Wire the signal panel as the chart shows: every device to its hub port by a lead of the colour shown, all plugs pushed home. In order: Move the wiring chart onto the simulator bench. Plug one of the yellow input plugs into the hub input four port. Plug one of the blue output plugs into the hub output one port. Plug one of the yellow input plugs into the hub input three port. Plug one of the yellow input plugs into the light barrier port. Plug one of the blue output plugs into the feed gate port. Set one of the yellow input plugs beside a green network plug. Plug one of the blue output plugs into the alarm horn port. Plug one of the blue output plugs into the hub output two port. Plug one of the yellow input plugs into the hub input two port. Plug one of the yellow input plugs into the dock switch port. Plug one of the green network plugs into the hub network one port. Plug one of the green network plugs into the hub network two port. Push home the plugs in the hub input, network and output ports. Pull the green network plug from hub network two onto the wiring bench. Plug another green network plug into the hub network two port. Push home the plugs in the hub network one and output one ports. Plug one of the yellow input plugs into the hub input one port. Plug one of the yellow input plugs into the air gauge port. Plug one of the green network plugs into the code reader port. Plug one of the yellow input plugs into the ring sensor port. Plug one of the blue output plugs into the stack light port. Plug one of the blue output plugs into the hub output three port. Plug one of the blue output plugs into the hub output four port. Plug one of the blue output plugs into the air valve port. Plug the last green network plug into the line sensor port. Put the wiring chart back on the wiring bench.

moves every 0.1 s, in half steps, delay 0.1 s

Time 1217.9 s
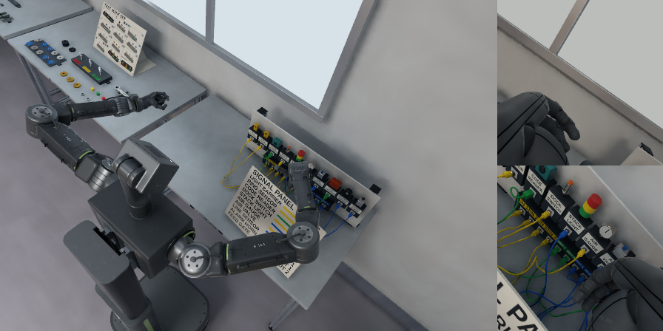C552 R576771431485597480557525578037t513514604i518564605m503564605r490565602l477566592e564713345 L442749518596526492492500400014t514479591i514442591m505463562r492467556l482467550e347719448

R505480503
hold
hold
hold
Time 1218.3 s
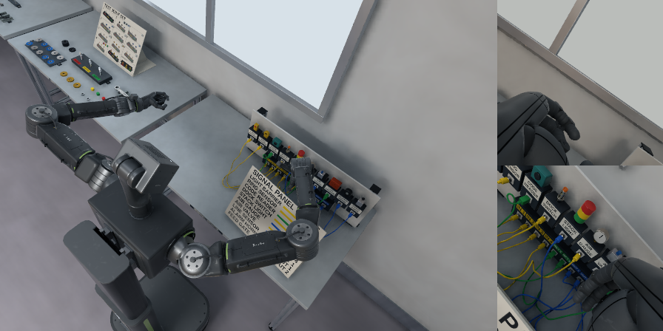C552 R577768432485597480557524578037t513514604i518564605m503564605r490565602l477566592e563711347 L442749518596526492492500400014t514479591i514442591m505463562r492467556l482467550e347718448

R531482469t500497500i500503500m500504500r499503500l500504500
R564466439t500491500i500509500m500509500r499509500l500509500
R591458409t500489500i500512500m500512500r500512500l500509499
R601462393e505506421
R602474385t500495500i500504500l500503499e502510418
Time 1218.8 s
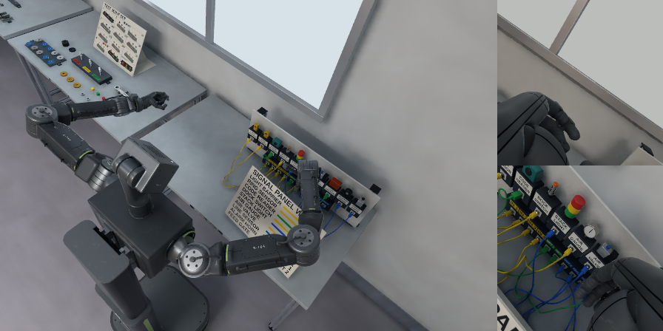C552 R584764426486597480557524578052t513507604i518572605m503572605r489573602l477575592e564712341 L442750518596526492492500400014t514479591i514442591m505463562r492467556l482467550e347718448

R601484380r500501500e500514422
R600490379e499522426
R595492380e497522433
R583494393e496518449
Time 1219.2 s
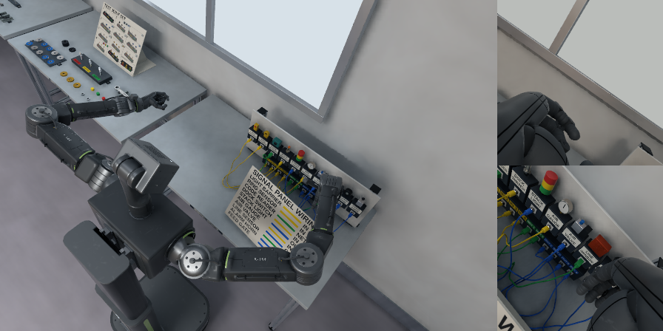C552 R600761408485597481557524578061t513502604i518576605m503576605r490577602l477577591e564714329 L442749518596526492492500400014t514479591i514442591m505463562r492467556l482467550e347718448

R567494414
R542496444
R521498469
hold
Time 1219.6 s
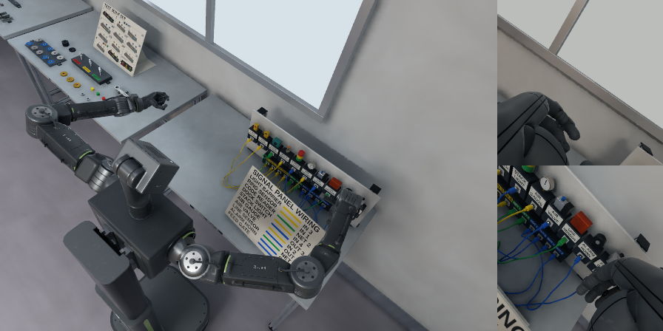C552 R611760394485597481557524578062t513502604i518576605m503576605r490577602l477578591e564716322 L442749517596526492492500400014t514479591i514442591m505463562r492467556l482467550e347718448

hold
hold
hold
hold
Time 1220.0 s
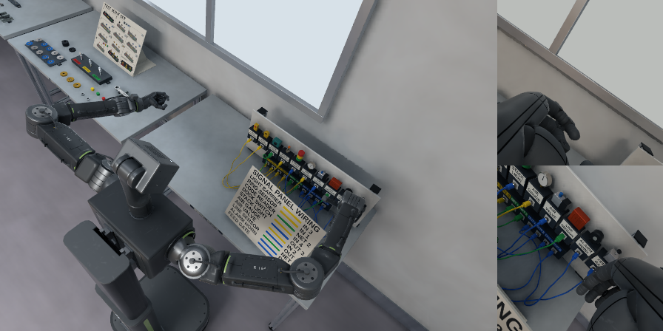C552 R612760393485597481557524578062t513502604i518576605m503576605r490577602l477578591e564717321 L442749518596526492492500400014t514479591i514442591m505463562r492467556l482467550e347719448

hold
hold
hold
hold
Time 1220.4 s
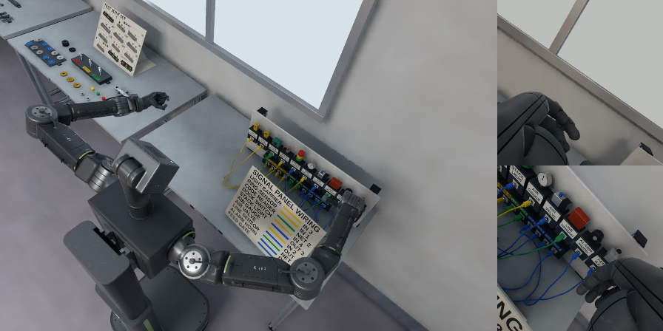C552 R612760393485597480557524578062t513502604i518576605m503576605r490577602l477578591e564717321 L442749518596526492492500400014t514479591i514442591m505463562r492467556l482467550e347719448

hold
hold
hold
hold
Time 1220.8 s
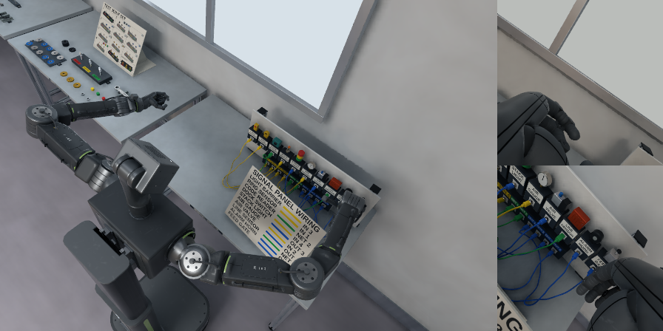C552 R612760393485597480557524578062t513502604i518576605m503576605r490577602l477578591e564717321 L442749518596526492492500400014t514479591i514442591m505463562r492467556l482467550e347719448

done
